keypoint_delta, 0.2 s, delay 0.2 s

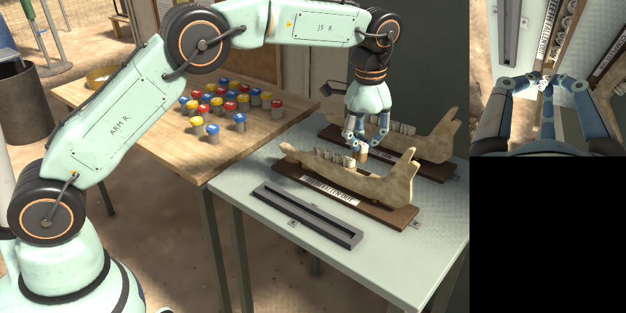R 241 477 721, -1 100 -1, 85 1 52, 12, tips 0 -21 148, 9 6 147, -9 6 148. Base. Camera 647, -6 56 83, 99 10 0

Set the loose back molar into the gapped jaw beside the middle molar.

R514529508514500503487500497t500509496i497494497m501494498
